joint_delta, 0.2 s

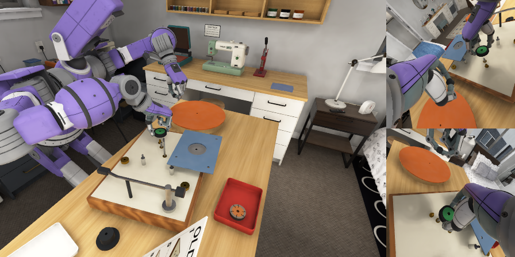R joints 134 54 -91 120 87 -61 24, 485 -91 997, 0 0 -100, 70 71 0, 28, tips 15 17 124, 15 74 125, 6 45 63, -10 44 55. L joints 146 49 -93 119 89 -65 38, 486 79 1052, 1 0 -100, -82 58 -1, 4, tips 18 -33 106, 18 -59 108, 6 -45 63, -10 -43 56. Torso joints 355. Base. Camera 741 -649 1423, -19 80 -56, 97 25 3

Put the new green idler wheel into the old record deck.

R466502476512446535517485t501515498i501486498m500500500r500500500 L500501500500500500500496t503484491i504518489m500500500r500500500 B500500500
